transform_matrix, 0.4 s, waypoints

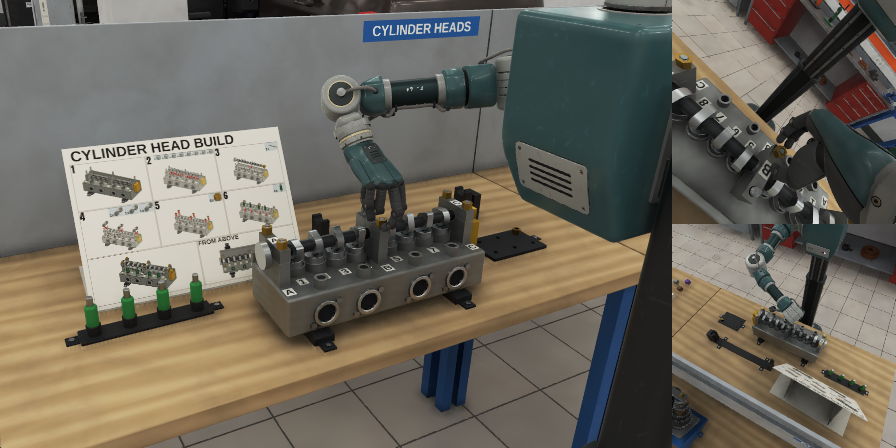R 448 51 175, 1 1 -100, -98 -20 -1, 30, tips 15 25 124, 24 69 125, 6 69 125, -10 40 65, -22 39 59. Base. Camera -424 635 640, 79 -45 -42, -48 -88 3
matrix: 0.200 -0.980 0.011 0.448 -0.980 -0.200 0.009 0.051 -0.007 -0.012 -1.000 0.175; gripper: 0.030; thumb: 0.015 0.025 0.124; index: 0.024 0.069 0.125; middle: 0.006 0.069 0.125; ring: -0.010 0.040 0.065; little: -0.022 0.039 0.059
base: 0.000 0.000 0.000

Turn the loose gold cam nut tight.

matrix: 0.902 -0.432 0.006 0.446 -0.432 -0.902 0.011 0.052 0.000 -0.012 -1.000 0.175; gripper: 0.031; index: 0.024 0.070 0.125; ring: -0.010 0.040 0.066; little: -0.021 0.039 0.059
base: 0.000 0.000 0.001
